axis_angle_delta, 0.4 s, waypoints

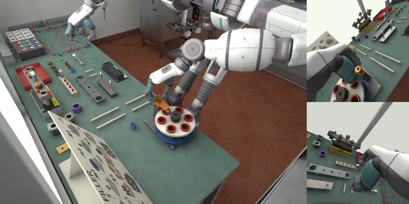R 682 -220 245, 0 0 -100, 97 -26 0, 26, tips 24 26 134, 25 90 136, 9 54 93. L 561 242 135, 4 -2 -100, -92 38 -4, 31, tips 21 -32 154, 34 -84 155, 9 -84 155. Base. Camera 1019 753 710, -48 -57 -67, -78 62 3

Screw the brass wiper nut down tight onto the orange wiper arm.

right position: 0.0 0.0 0.0; gripper: 2.6; thumb: 0.0 0.0 0.0; index: 0.0 0.0 -0.1; middle: 0.0 0.0 0.0
left position: 0.0 -0.1 0.0; rotation: 0.01 -0.01 1.00 37.1; gripper: 3.1; thumb: 0.0 0.0 0.0; index: 0.0 0.0 0.0; middle: 0.0 0.0 0.0
